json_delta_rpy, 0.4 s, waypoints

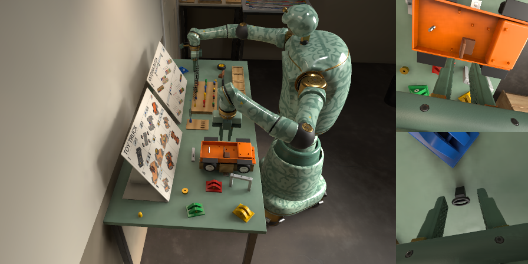R 656 -403 36, 0 0 -100, 8 -100 0, 44. L 453 428 186, 0 0 -100, -100 -2 0, 22. Base. Camera 486 1338 1017, 6 -75 -66, -100 -8 0

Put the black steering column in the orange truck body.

{"right": {"position": {"x": 0.2, "y": 0.8, "z": 0.5}, "grip": 0.02}, "left": {"position": {"x": 0.2, "y": 0.0, "z": 0.0}}, "base": {"forward": -0.1, "left": -0.1, "turn_left": 0.0}}
